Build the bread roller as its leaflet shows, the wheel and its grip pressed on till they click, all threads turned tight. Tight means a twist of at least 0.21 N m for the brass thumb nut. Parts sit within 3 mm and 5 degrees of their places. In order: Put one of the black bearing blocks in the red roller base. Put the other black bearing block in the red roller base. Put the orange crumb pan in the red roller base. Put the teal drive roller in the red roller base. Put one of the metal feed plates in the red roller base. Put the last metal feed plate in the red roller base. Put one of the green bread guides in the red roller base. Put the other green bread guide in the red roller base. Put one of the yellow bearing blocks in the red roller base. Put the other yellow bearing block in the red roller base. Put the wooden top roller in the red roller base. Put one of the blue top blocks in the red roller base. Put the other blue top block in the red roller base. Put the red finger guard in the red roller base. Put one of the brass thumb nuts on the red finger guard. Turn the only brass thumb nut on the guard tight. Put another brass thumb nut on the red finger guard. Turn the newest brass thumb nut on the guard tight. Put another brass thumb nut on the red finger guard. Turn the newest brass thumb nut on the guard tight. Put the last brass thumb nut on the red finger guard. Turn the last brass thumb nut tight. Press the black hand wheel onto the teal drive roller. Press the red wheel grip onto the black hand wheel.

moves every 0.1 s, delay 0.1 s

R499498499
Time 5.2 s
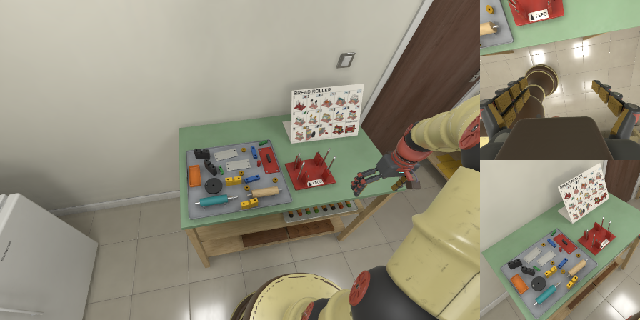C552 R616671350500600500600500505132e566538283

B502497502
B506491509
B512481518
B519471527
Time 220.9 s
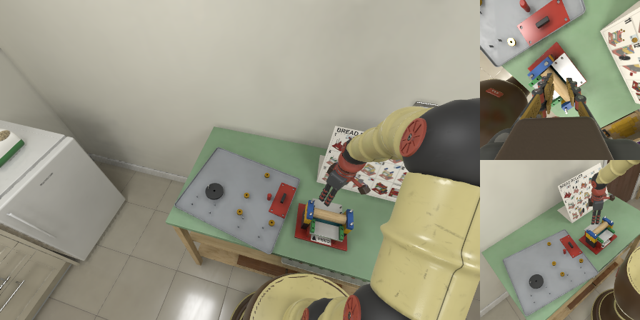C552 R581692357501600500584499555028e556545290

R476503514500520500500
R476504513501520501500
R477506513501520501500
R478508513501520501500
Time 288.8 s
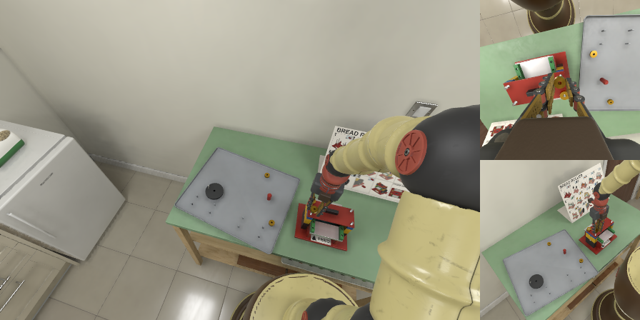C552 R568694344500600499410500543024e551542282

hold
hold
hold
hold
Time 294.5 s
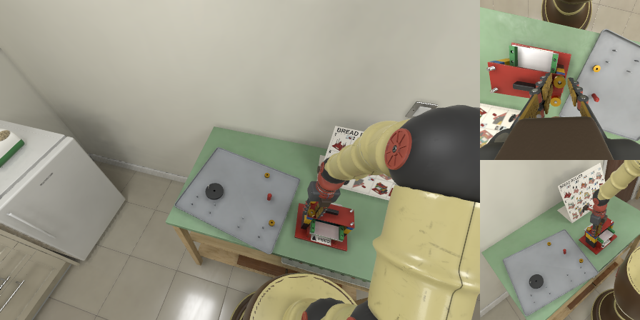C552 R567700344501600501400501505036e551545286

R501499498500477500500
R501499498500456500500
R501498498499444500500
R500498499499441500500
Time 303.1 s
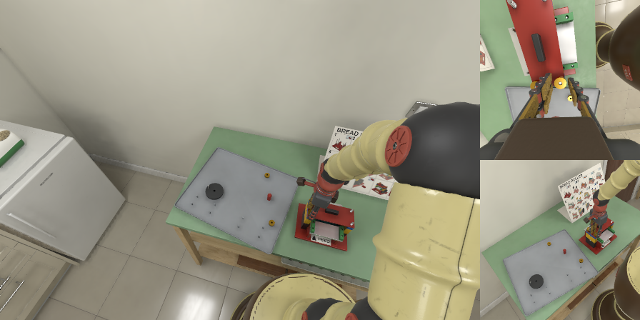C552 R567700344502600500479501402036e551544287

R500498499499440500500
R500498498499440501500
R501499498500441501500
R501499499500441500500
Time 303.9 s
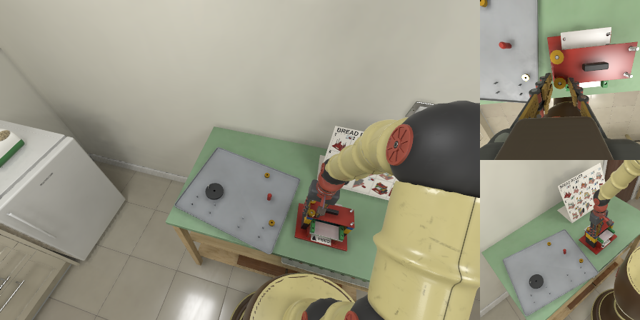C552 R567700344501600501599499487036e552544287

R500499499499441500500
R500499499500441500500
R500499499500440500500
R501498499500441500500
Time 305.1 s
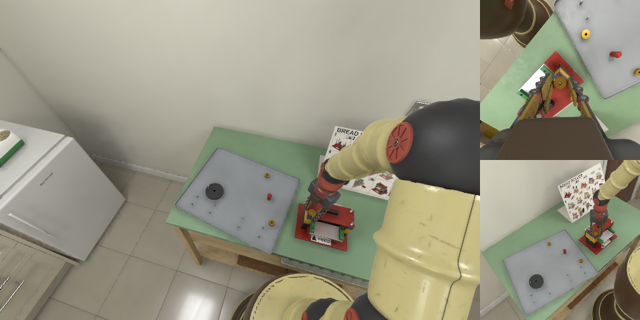C552 R567700344502600500431501572036e552544287

R500499499500475500500
hold
R500498499
hold
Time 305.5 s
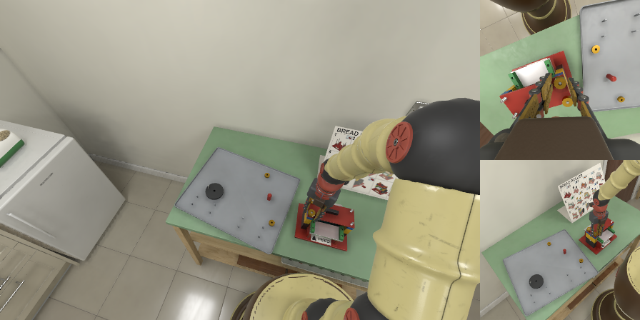C552 R567700344502600500417501555036e552544287

R500498500500500500464
hold
R500499499
hold
hold
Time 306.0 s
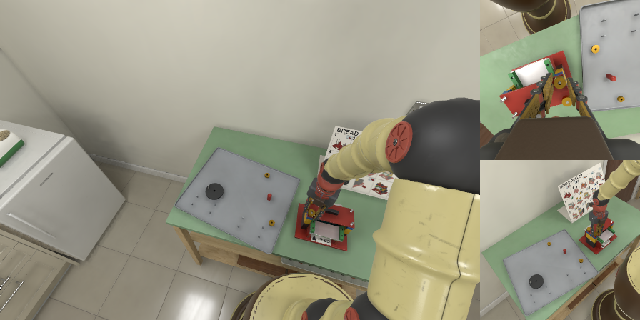C552 R567700344502600500416501555026e551544288

hold
hold
hold
R501498499501504500500
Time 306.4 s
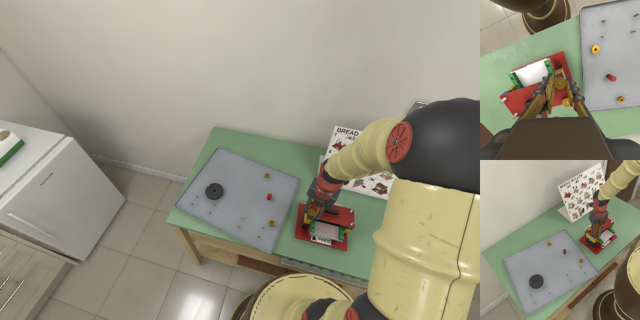C552 R567700344502600500417501555025e552544288

R501498499501523500500
R501498500501544500500
R501498499501556500500
R501498499501559500500
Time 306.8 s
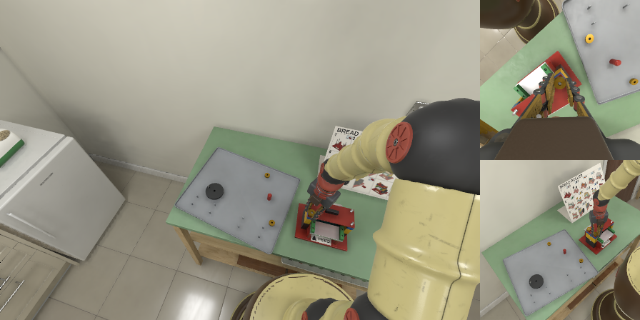C552 R567700344502600500453501588024e552544287

R501498499501559500500
R501498499501559500500
R501498499502559500500
R501499499502559500500
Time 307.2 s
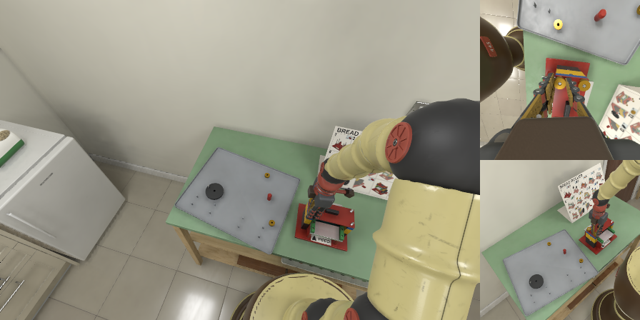C552 R567700344501600500532500595024e552544287

R501499499502559500500
R501499499501559500500
R501499499501559500500
R501499499501559500500
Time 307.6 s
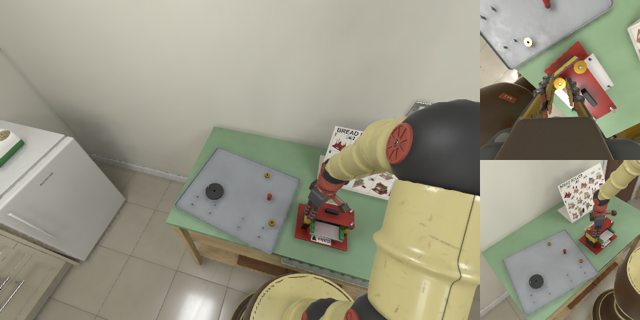C552 R567700344501600500591499541024e552544287

R500499499501559500500
R500499499501559500500
R500499499501559500500
R500499499501559500500
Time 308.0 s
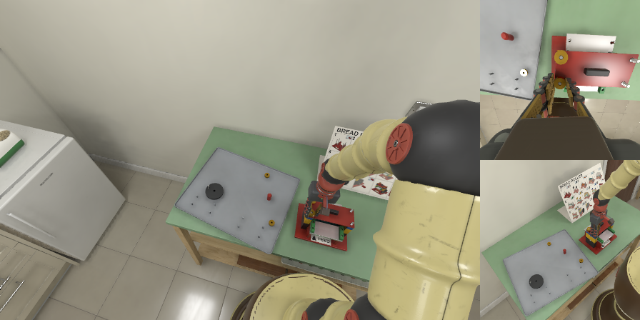C552 R567701344501600500592499461024e552544287

R500499499501559500500
R500499499501559500500
R500499499501559500500
R500499499501560500500
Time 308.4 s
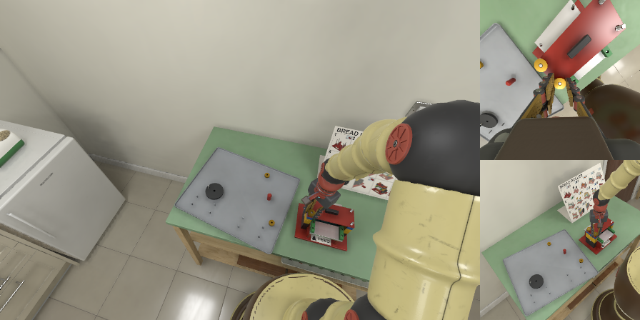C552 R567701344501600500535500406024e552544287

R500499499501560500500
R500499499502559500500
R500499500502559499500
R500499500501559499500
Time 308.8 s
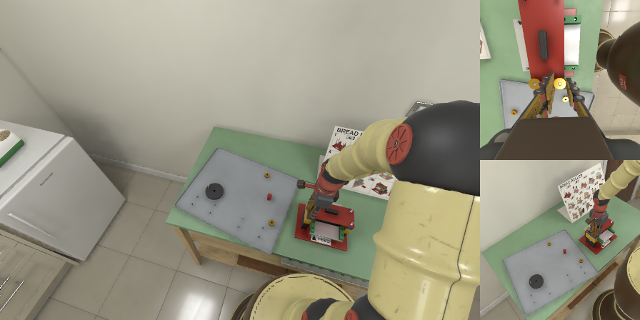C552 R567701344501600500455501411024e552544287

R500499500501559500500
R500499500502559500500
R500499500502559499500
R500499500501555499511
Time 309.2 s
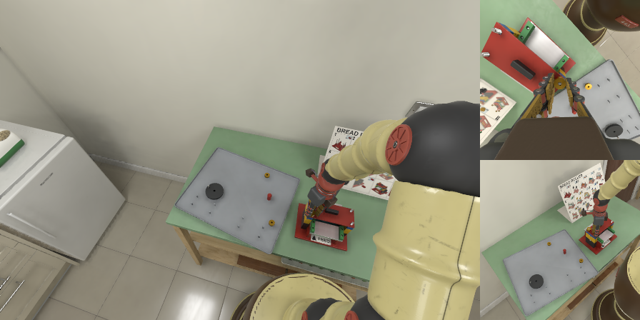C552 R567701344501600500404501472024e552545287

R501499500501536499500
R501499500501516500500
hold
hold
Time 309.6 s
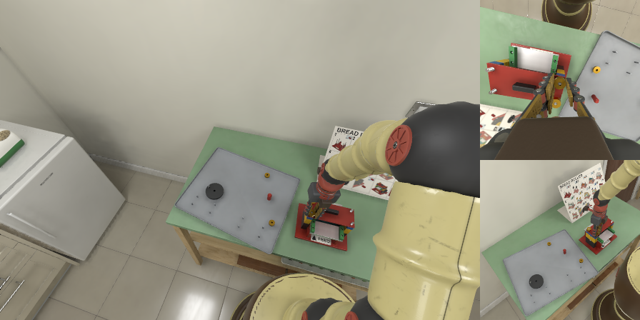C552 R568701344501600501400501505028e552545287

hold
R500498498500495500500
R500498498500477500500
R500498499500456499500
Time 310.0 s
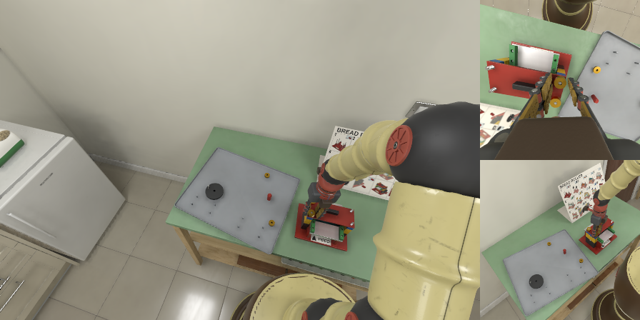C552 R567701344501600501400501493035e552545287

R500499499499443499500
R500499499499441500500
R500499499499441500500
R500498499500441500500
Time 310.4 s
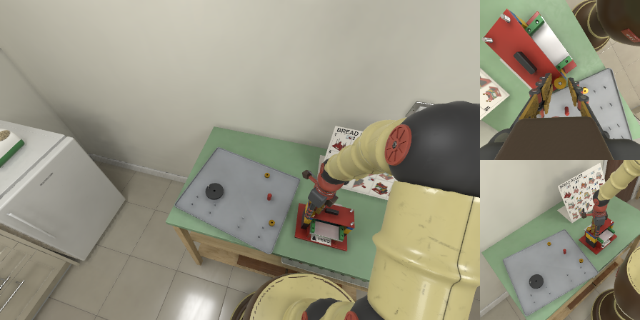C552 R567701344501600501435501424036e552545287

R500498498499440500500
R500498498499441500500
R501499499499441500500
R501499500499441500500
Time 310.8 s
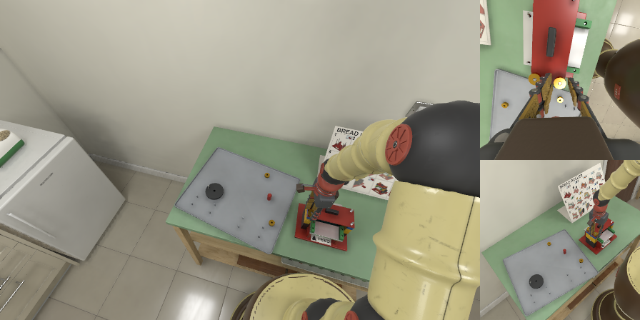C552 R567701344501600501512500401036e552544287

R500499499499441500500
R500499499500441500500
R500498499500441500500
R500498499499441500500
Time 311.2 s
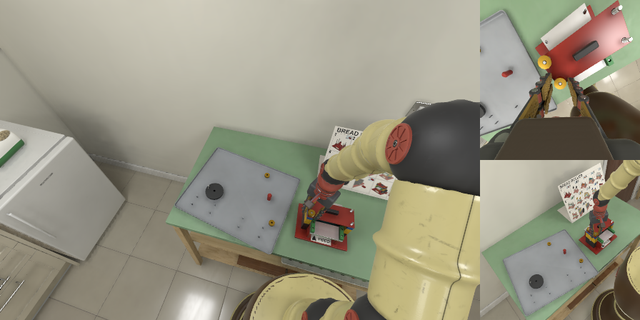C552 R567701344501600501581499441035e552544287

R500498499499441500500
R500499499499441500500
R501499499500440500500
R500499498500440500500
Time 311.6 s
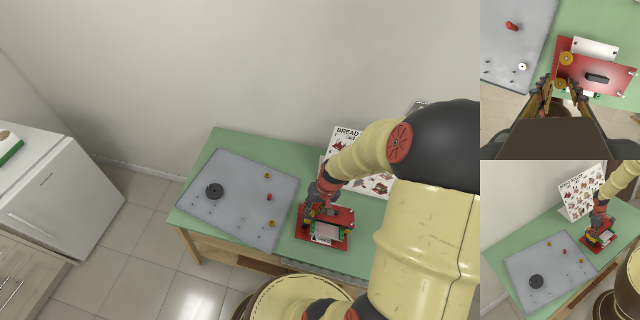C552 R567701344501600501598499519036e552544287

R500499498500441500500
R500498499499441499500
R500498500499441499500
R500499500499441500500
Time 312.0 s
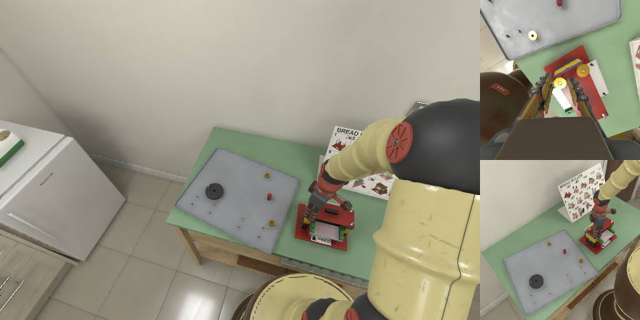C552 R567701344502600500552499585035e552544288

R500499499499441500500
R501499499500441500500
R501498499500441500500
R500498498500441500500
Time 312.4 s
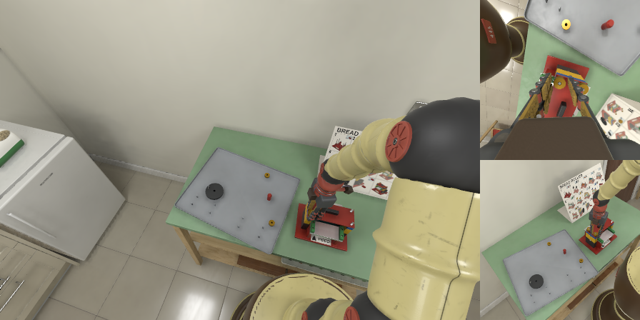C552 R568701344501600501474500596036e552544288

R500498499499441500500
R500499499499444500500
R500499499500463500500
R500499499
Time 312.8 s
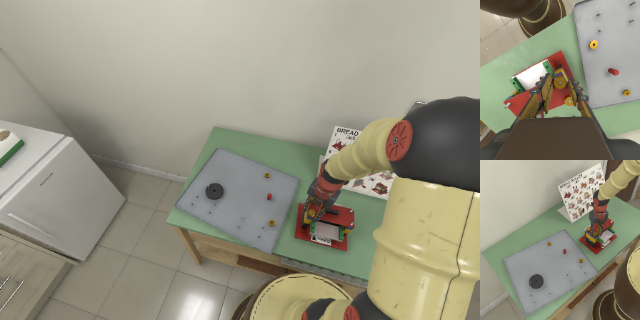C552 R567701344501600501417501555035e552544288

R500498499500498500500
hold
hold
R500498498
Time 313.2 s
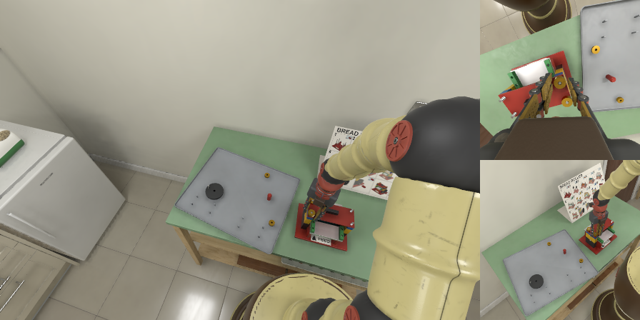C552 R567701344501600500416501554036e552544288

R500498498500500500464
R500498498
hold
hold
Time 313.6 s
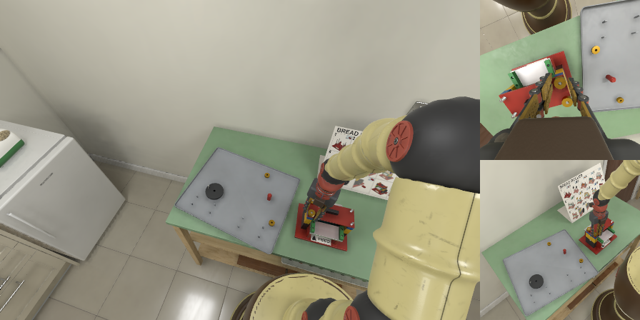C552 R567700344501600500416501554036e552544288

hold
hold
hold
hold
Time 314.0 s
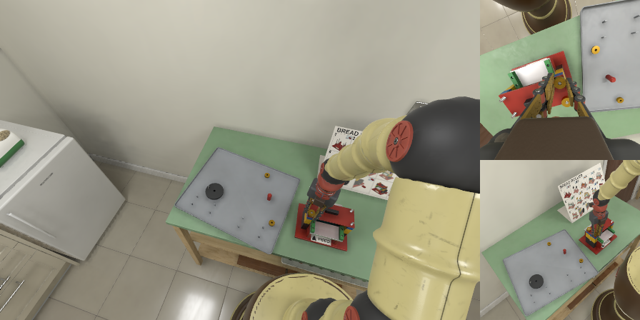C552 R567700344501600500416501554025e552544288

hold
hold
R500498498500504500500
R500498498500523500500
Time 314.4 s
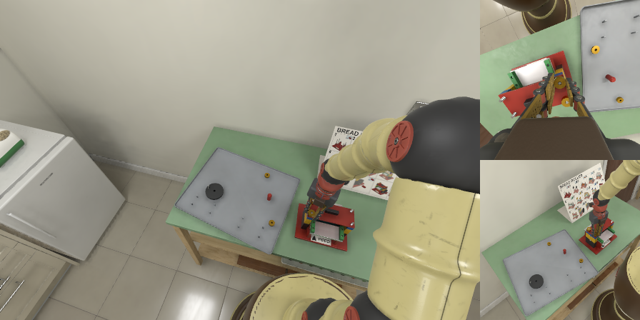C552 R567700344501600501416501555025e552544287

R500498498501544500500
R500498498501557500500
R500498498501560500500
R500498498500560501500
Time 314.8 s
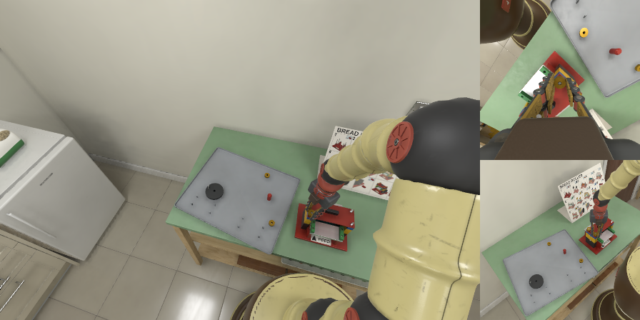C552 R567700344502600501470500595024e551544287

R500499498501560501500
R500499498501560500500
R500499498501560500500
R500499498501560500500
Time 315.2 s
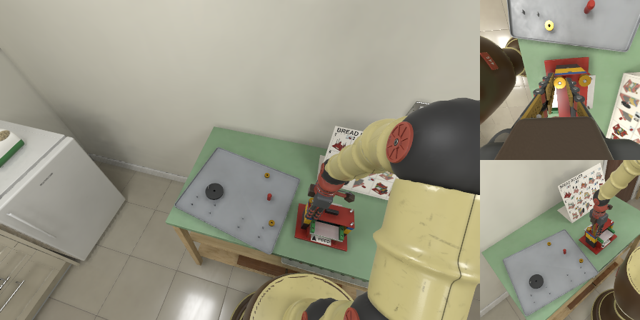C552 R567700344502600500550499587024e552544287

R500499498501560500500
R500499498501560500500
R500499498501560500500
R500499499501560500500
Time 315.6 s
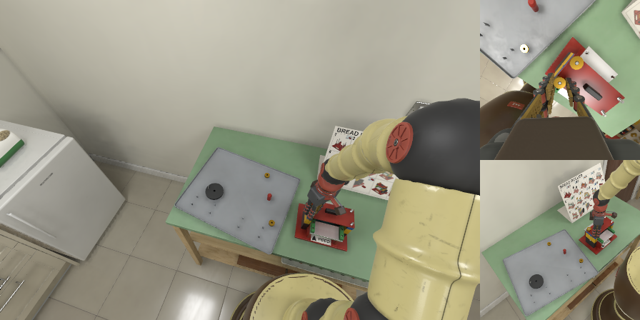C552 R567701344501600500597499522024e552544287

R500499499501559500500
R500499499501559500500
R500499499501559500500
R500499499501560500500
